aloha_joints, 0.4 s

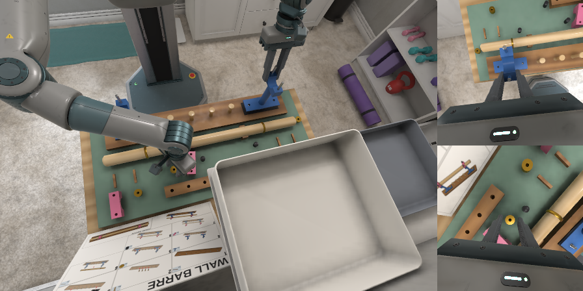R joints 84 10 -100 75 -101 84 -52, 682 -27 36, 9 -15 -98, -87 -50 0, 43. L joints 99 77 -94 137 -98 84 -119, 466 374 195, 26 0 -97, 1 -100 0, 32. Torso joints 650. Base. Camera 838 16 772, -27 18 -95, 25 96 11
[1.730, 1.337, -1.640, 2.393, -1.718, 1.471, -2.071, 0.25, 1.467, 0.167, -1.743, 1.316, -1.767, 1.466, -0.908, 0.34, 0.650, 0.000, 0.000, 0.000]

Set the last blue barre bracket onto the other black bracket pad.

[1.722, 1.341, -1.643, 2.400, -1.733, 1.463, -2.068, 0.00, 1.463, 0.166, -1.744, 1.313, -1.771, 1.462, -0.909, 0.34, 0.650, 0.000, 0.000, 0.000]
